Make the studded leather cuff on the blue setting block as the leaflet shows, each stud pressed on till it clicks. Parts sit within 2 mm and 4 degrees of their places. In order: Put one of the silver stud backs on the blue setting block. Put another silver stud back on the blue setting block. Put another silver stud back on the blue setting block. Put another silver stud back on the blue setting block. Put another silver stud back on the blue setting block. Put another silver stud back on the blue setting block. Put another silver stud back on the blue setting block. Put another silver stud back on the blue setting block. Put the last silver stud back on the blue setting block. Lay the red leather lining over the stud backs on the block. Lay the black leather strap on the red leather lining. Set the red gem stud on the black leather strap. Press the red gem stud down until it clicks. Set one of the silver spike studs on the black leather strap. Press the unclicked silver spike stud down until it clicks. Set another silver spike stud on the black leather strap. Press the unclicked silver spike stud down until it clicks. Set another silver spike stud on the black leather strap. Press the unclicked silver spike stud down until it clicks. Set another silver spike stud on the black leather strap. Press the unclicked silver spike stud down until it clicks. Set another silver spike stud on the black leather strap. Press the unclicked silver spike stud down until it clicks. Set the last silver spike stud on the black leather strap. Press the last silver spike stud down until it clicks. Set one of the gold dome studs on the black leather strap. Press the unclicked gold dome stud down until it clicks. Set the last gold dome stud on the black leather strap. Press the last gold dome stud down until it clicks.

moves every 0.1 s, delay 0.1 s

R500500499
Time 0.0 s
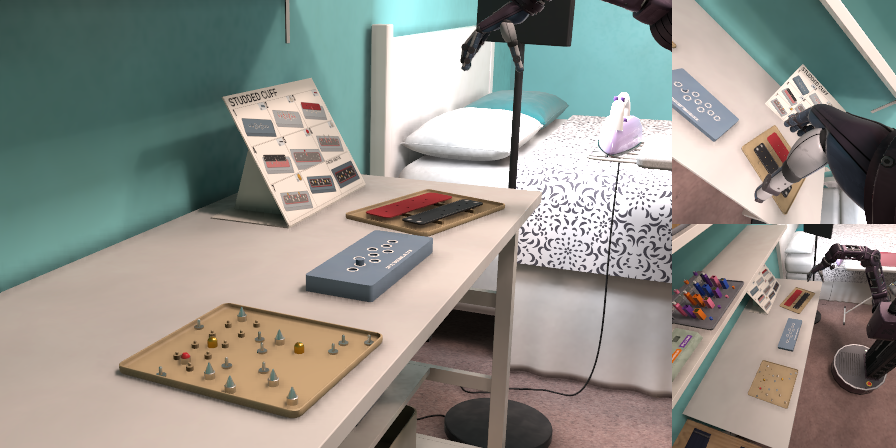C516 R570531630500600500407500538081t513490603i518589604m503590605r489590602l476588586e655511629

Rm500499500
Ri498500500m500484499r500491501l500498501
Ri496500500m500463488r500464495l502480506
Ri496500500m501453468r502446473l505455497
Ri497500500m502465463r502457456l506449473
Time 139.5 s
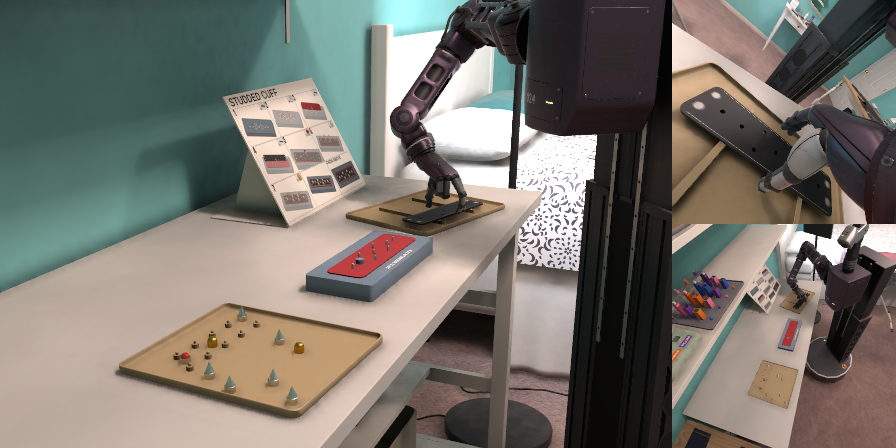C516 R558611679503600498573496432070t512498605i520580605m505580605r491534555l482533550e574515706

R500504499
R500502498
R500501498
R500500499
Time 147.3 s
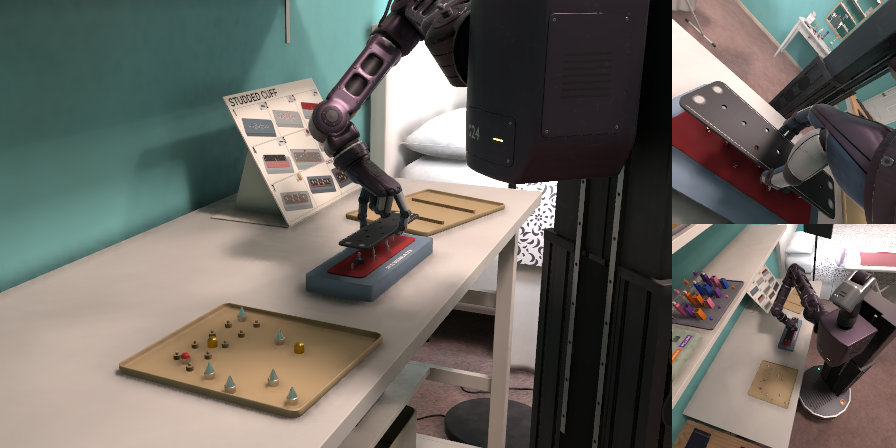C516 R518597590500600497590498456052t513505605i520570606m505570605r492535549l482534545e536505620

R493515502500500499500
R497513500
R500510499
R500505499
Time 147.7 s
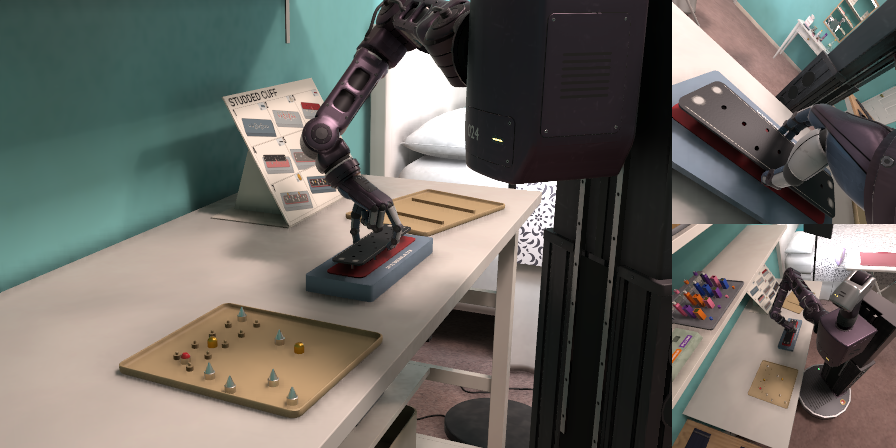C516 R516603590502600497590496456052t512505605i520570606m505570605r492535549l482534545e530510620

hold
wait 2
R501499499
hold
hold
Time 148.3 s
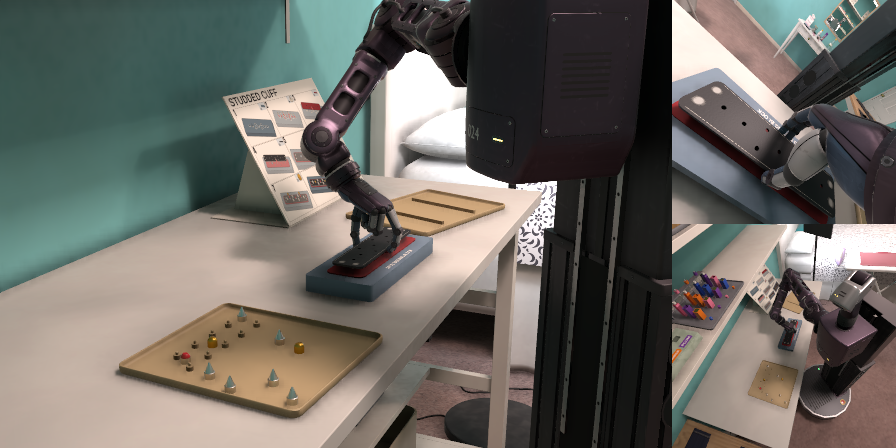C516 R516604590502600497590497456052t512505605i520570606m505570605r492535549l482534545e529511620

hold
R500499500500499500500
hold
R499500500
hold
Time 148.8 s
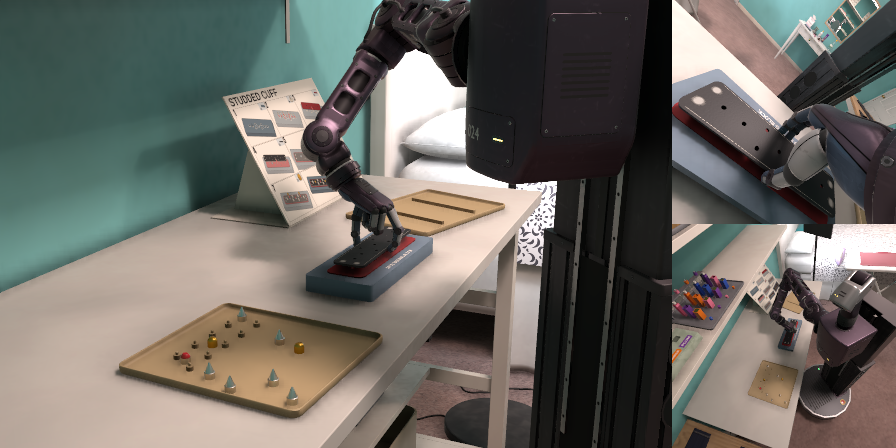C516 R516604591502600497590497457052t512505605i520570606m505570605r492535549l482534545e529511620

hold
Rt501507500i499497500
hold
R500500498
R500502498
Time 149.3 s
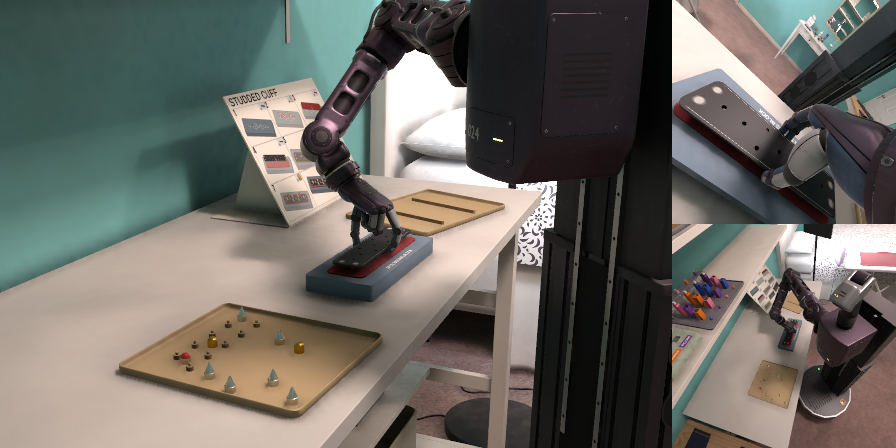C516 R516604591502600497590497457052t513505605i519570606m505570605r492535549l482534545e529511620

R501503498
R501503499
R500502499500501499500t500503500i500498500m500498500
R500501499t499500500i500499500m500499500
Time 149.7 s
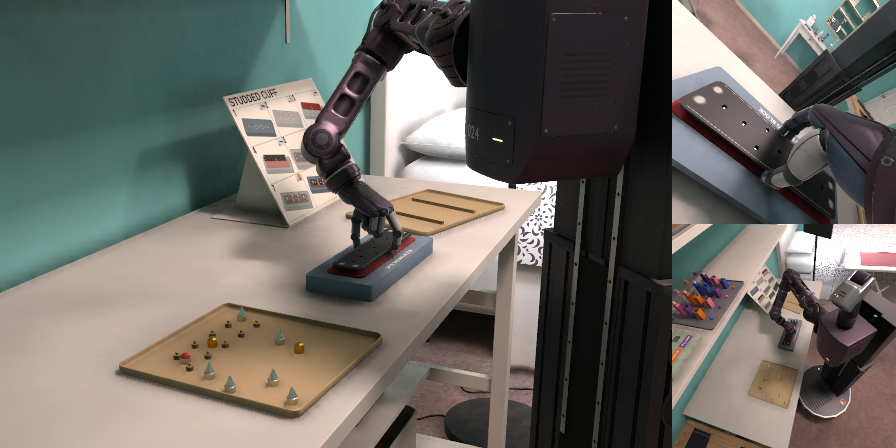C516 R516605591502600497590497457053t513505605i519570606m505570605r492535549l482534545e528511619

Rt500498500i500502500m500502500
Rt500496500i500505500m500505500
Ri500505500
Rt500497500
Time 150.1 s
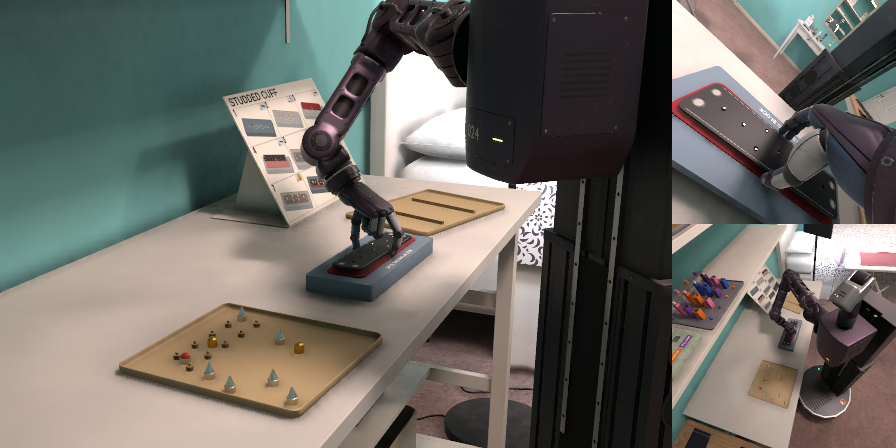C516 R516605591503600496590496456059t513502605i519573606m505573606r492535549l482534545e528511619

Rt501500500i500503500m500504500r500500502l500500501
Rt500501500l500499503
Rt500501500r500498503
Rr500498503l500500503
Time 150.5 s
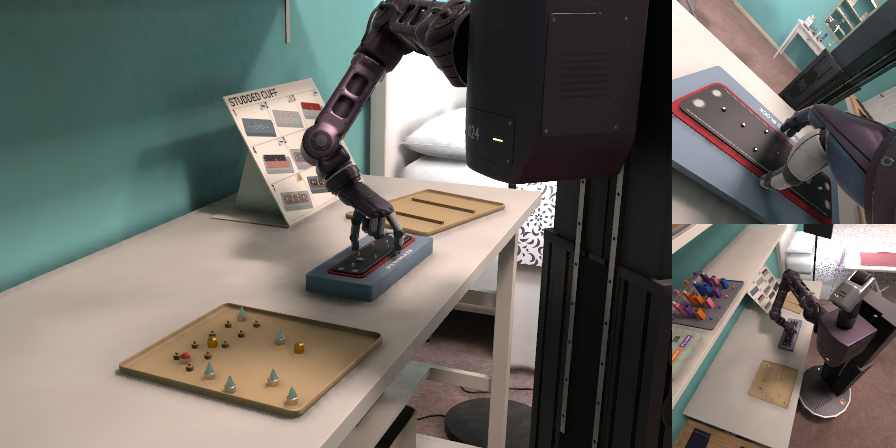C516 R516605591503600496590496456064t513501605i520577606m505578606r492534551l482533547e528511619

Rl500500502
Rr500500502
Rl500500501
R500499499r500500501l500500501
R500495498r500500501
R498490496i500501500r500501502
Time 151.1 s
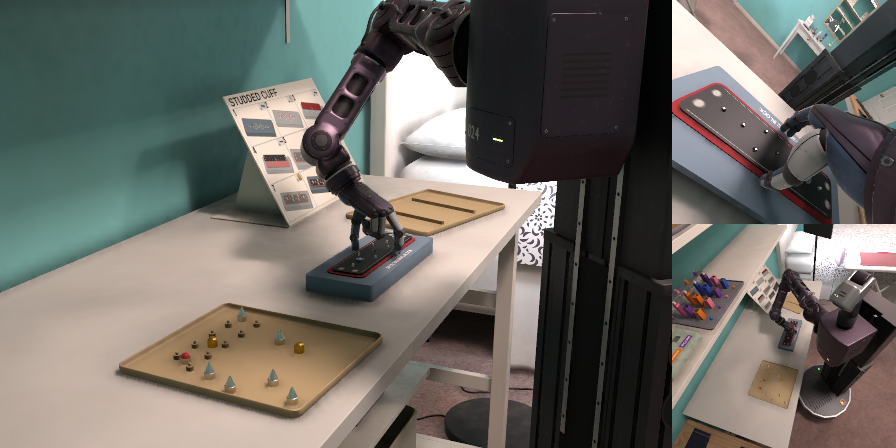C516 R516605591503600496590496456064t513501605i520577606m505578606r492533554l482533549e529511619

R492488487500503501500t500505500i500499500m500498500r500501500
R484489476501506501500t500504500i500497500m500496500r500500501
R475493464501509500500i500499500m500498500
R469497455500510500500t500503500i500497500m500496500
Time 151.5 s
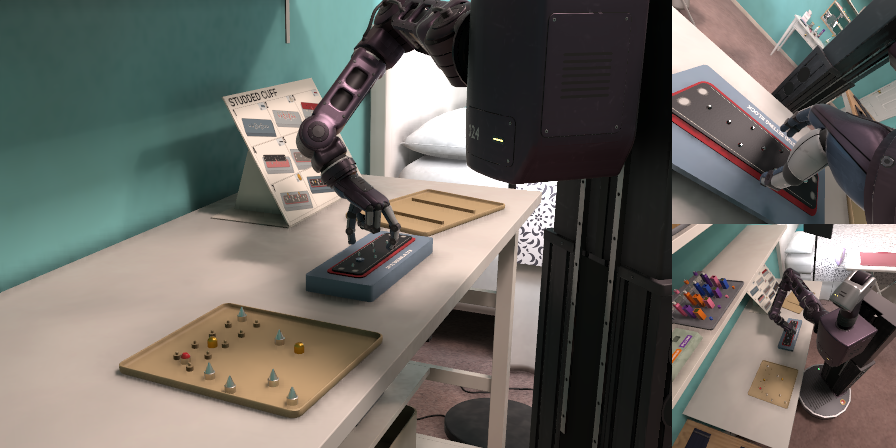C516 R511601584502600497587497451058t513505605i519576606m505575606r492534555l482533550e526513619

R467499452500511500500i500497500
R467499451500512500500t500504500m500495500
R467500452501512500500i500497500
R467500452501512501500t500504500i500497500m500495500
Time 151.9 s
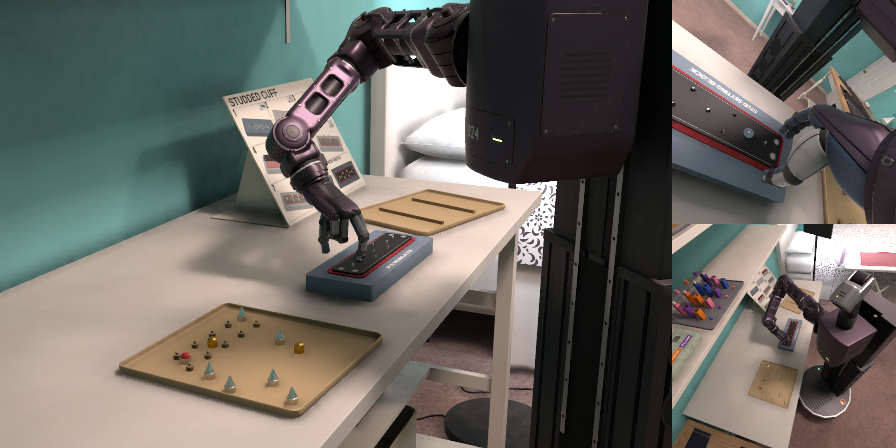C516 R498600565502600498578497438052t513508605i519573606m505571606r492533556l482533550e513521615

R468500451500512501500i500497500
R468500452500511501500t499504500i500496500m500495500
R468500452500511501500t499504500i500496500e468515476
R467499452500512501500t500504500i500496500m500496500e469513474
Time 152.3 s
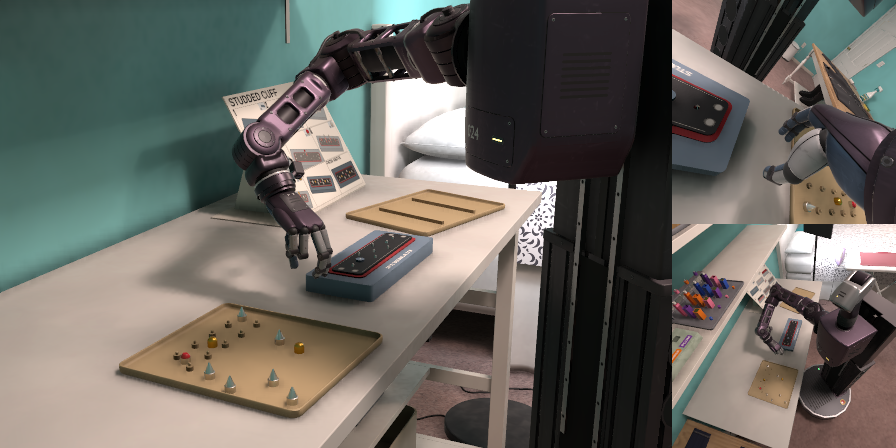C516 R485600548501600498569498427045t513511605i519569606m505567606r492533556l482533550e503527609

R468499453500512501500t500504500i500495500e470511472
R468500453500512501500i500498499m500498499
R468500452501512501500t500506499i500496499m500496499r500500498l501500499
R468500452501512501500t500504500i501495500m500495500r500501500l501500501
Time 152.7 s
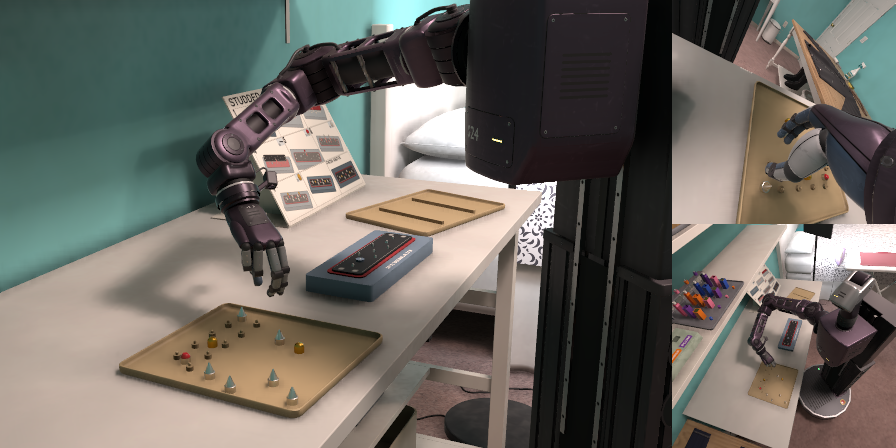C516 R471600528501600499555499417035t513515605i519564605m505563605r492533556l482533550e490533597

R468500452500511501500t500504500
R468500453500511501500t500503500i500496500m500496500l500500501
R470504456500511501500t500501500i500499500m500499500e481505462
R474508462501510501500t500505499i499497499m500497499r500500498l500500498
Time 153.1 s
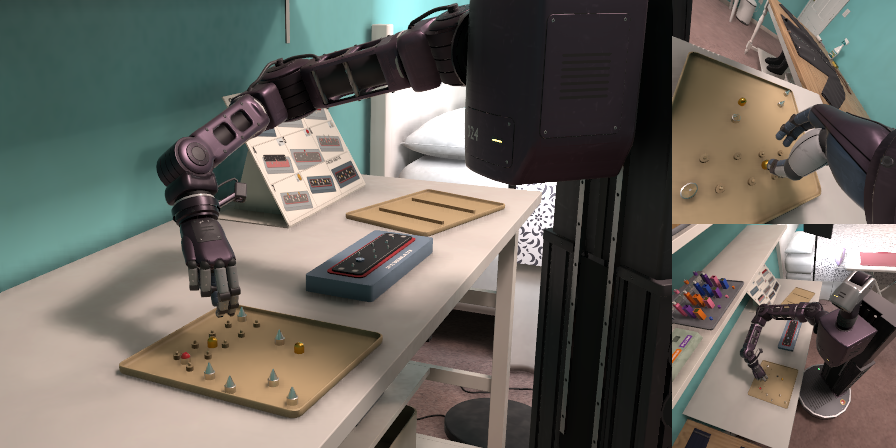C516 R457600508501600500541499409026t513520604i520559605m505558605r492534556l483533550e479537581

R483511475t500501500i500499500m500499500r499500500l500500499
R492512487500503501500t500505499i500497500m500497499r500500499l500500499
R498508496t500500501i500499501m500500501r500500501l500500501
Rt500503500i500499500m500499500
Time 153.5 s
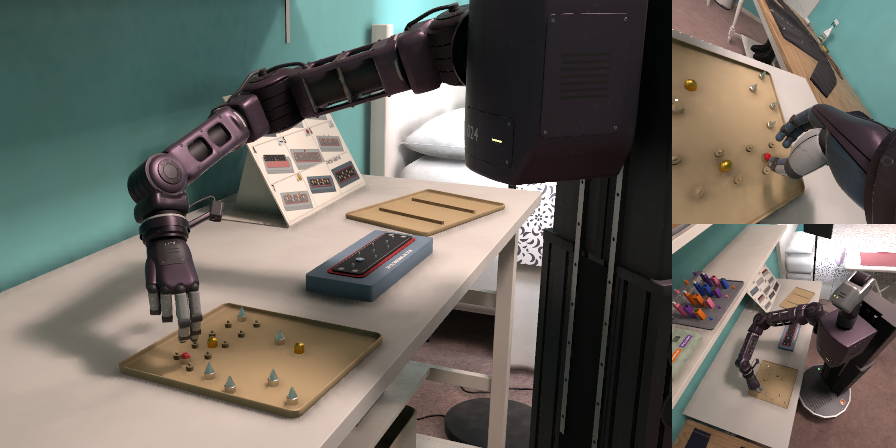C516 R449605497501600500531500405019t513524604i520556605m505555605r492534555l482533549e475540569

R501500500500500501500t500498501m500501501
hold
Rt500498500
hold
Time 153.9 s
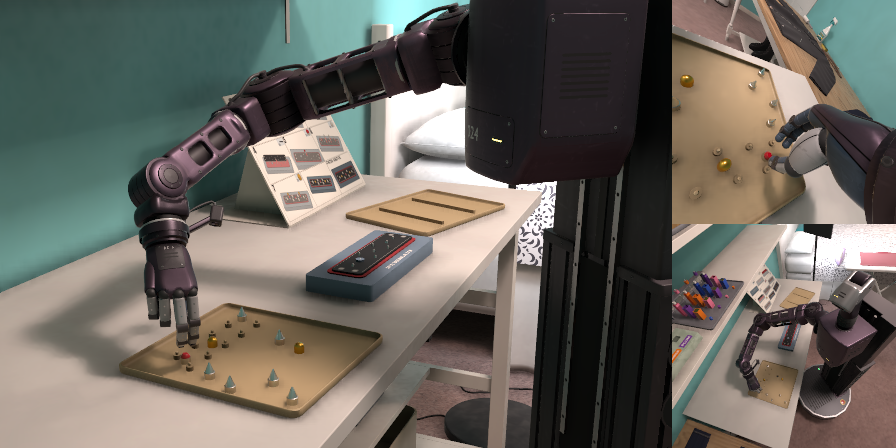C516 R449605497500600500531500405021t513523604i520556605m505556606r492534555l482533550e475540569

hold
R502499500
hold
R502500500
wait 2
R501499500
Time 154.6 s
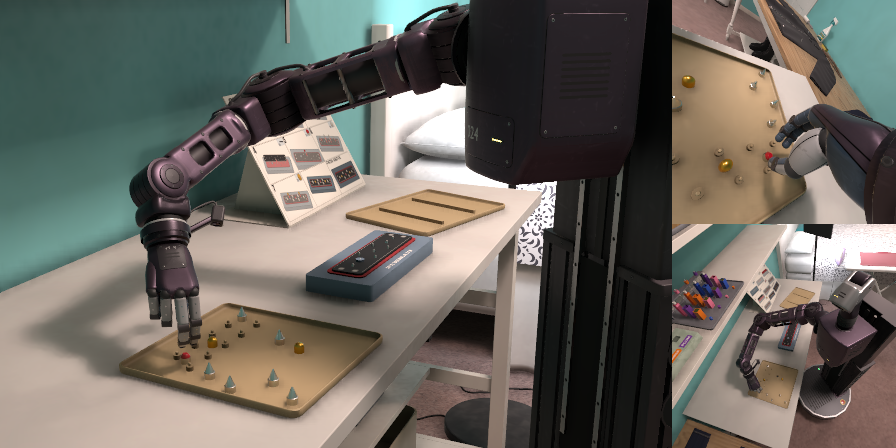C516 R449605497500600500531500405021t513523604i520556605m505556606r492534555l482533550e475540569

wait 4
R501502500500502500500t500503499i500499500m500498499
R500505500500505500500t500507499i500498500m500496499r500500498l500500498
R500508500t500502500i500499500m500498499r500499500l500499500
R501509500500502500500t500505499i500498499m500497499r500500499l500500499
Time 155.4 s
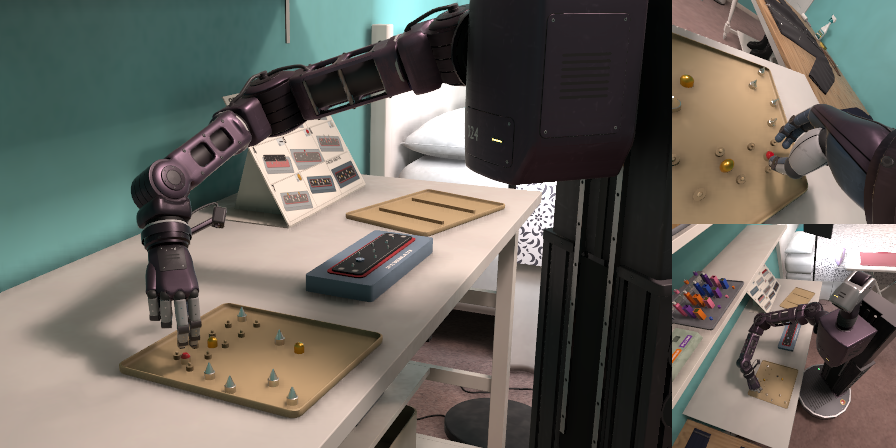C516 R449607497500600500527500404015t513527604i520555605m505553605r492534555l482533549e476541570

R501510499t500497501i500500501m500501501r500500501l500500501
R501509499i500500501
R501508499t500497501m500502501
R501507499
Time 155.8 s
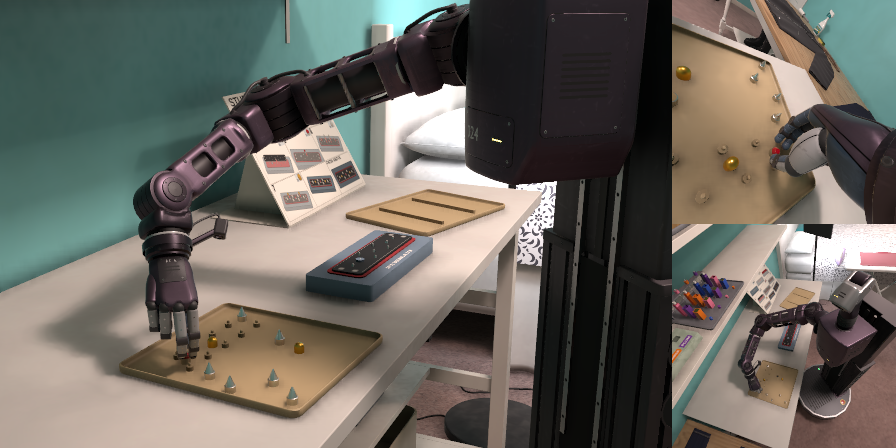C516 R449610497500600500526500404016t513526604i520555606m505553605r492534555l482533550e476543569

R501504499
hold
hold
Rt500506500i500493500m500494500
hold
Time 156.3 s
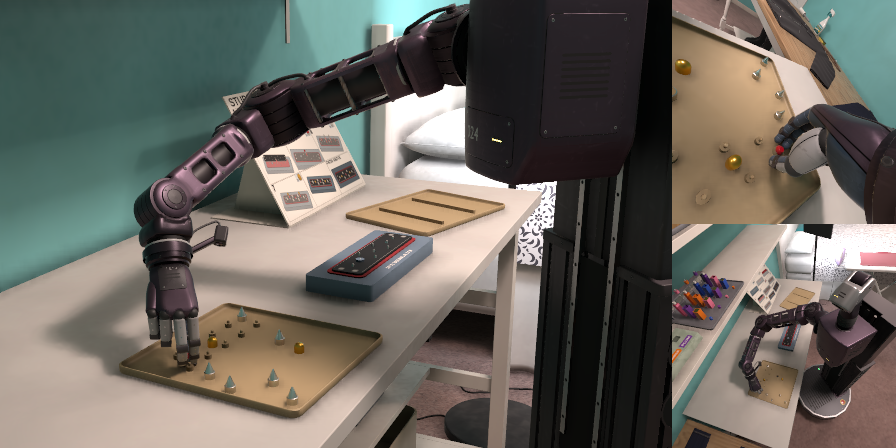C516 R449612497500600500526500404017t513525605i520554606m505554606r492534555l482533550e476544568

Rm500494500
Rt500505499i500497499m500498499
Rt501508497i499496498m500497498r500500498l500500498
Rt500507498i499498499m500498498l501500498
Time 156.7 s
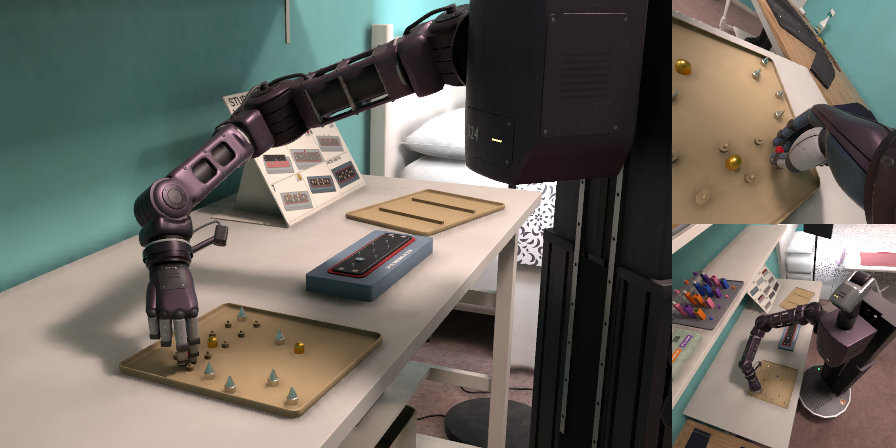C516 R449612497500600500526500404008t513529605i520548606m505550606r492534555l482533550e476544568

Rt500508498i499496499m500495498r500500497
Rt500508498i499495499l501500498
Rr500500498
Rr500500498l500500498
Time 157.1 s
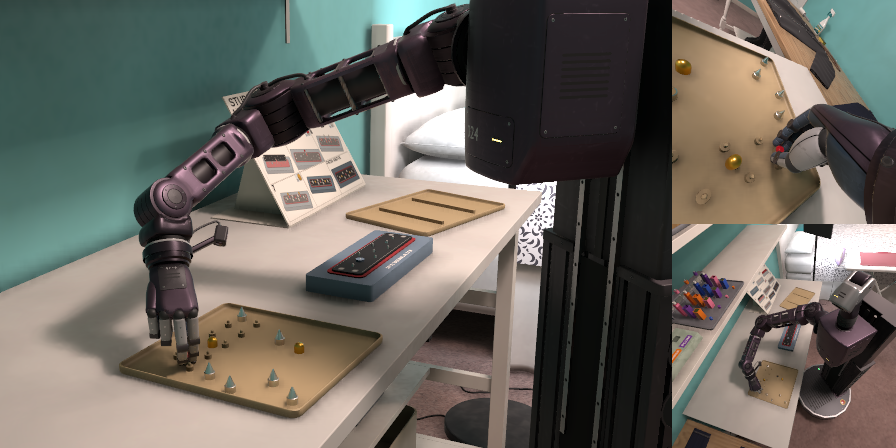C516 R449612497500600500526500404007t513529605i520548606m505550606r492534552l483533547e476544568

R501496499t500507498i500497499r500500498l500500498
R501490499t500506498m500496499r500501498l500501499
R503479501m500497499
R505466504t500505499i499498499r499501500
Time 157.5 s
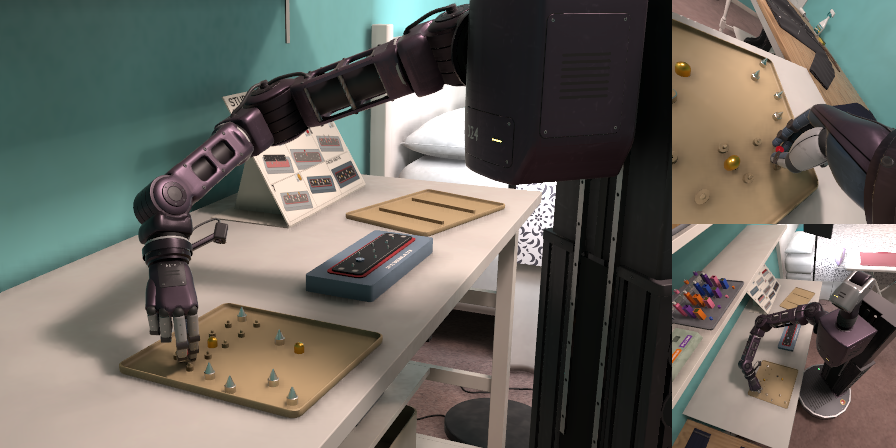C516 R449610497500600500526500404007t513529605i520547606m506550606r492534550l482534545e476542570

R510461513r499500501l500500501e502475524
R518465524
R526476534r500500501
R531488541t501504499i500499500r500500501l500500501
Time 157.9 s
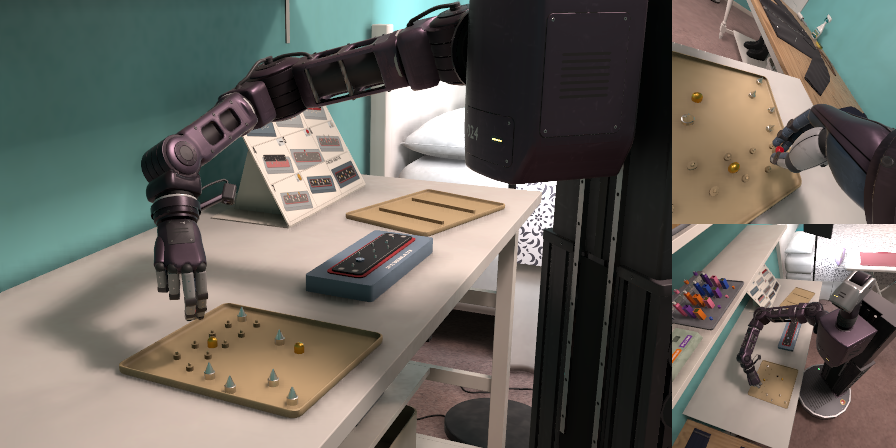C516 R453597502499600500526500404007t513529605i520548606m506550606r491534551l482534546e477534578

R532496545500499500500m500498499r500500502
R533499546l500499501
R534500546500499499500t500503499l501499501
R534501545r500500501
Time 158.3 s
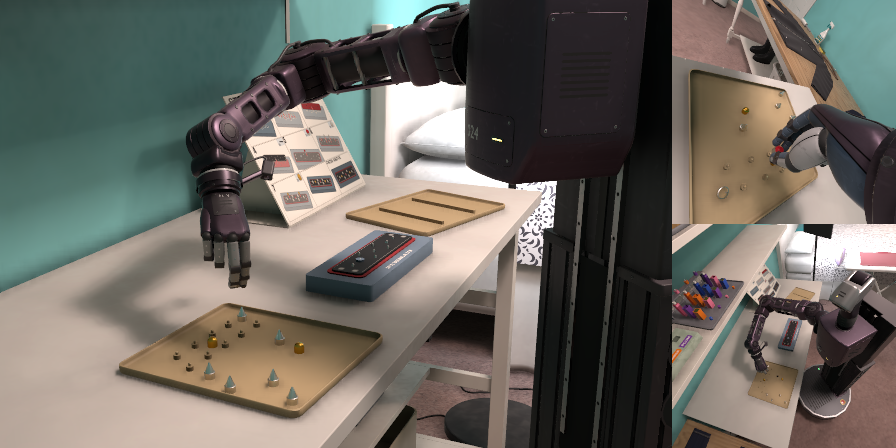C516 R465593520499600500527500404008t513529605i520548606m506550606r491534552l482534547e489530596

R533501546501499499500l501500501
R533501546r500500501l500500501
R533500545500499499500t500504499
R533500545t500505499i500498499m500497499
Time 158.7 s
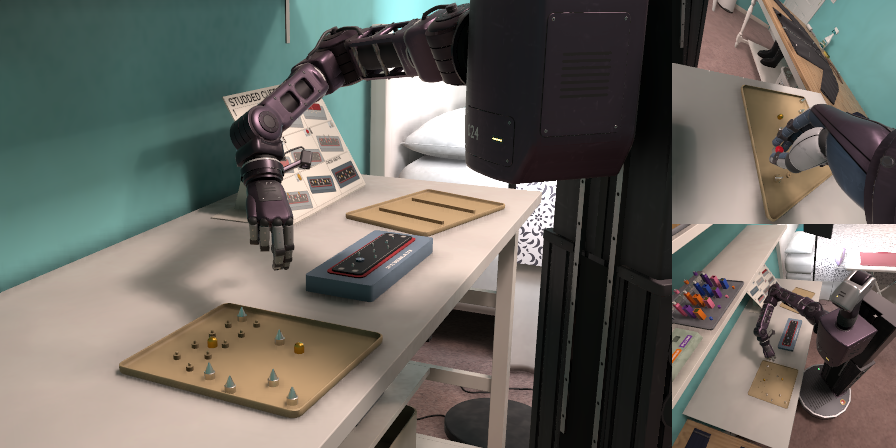C516 R481594542499600500528500404008t513528605i520548606m506550606r492534554l482533548e510522613

R532500545501499500500r500500499l500500499
R532501545501499500500e543479516
R532501545e544480512
R532500545500499499500
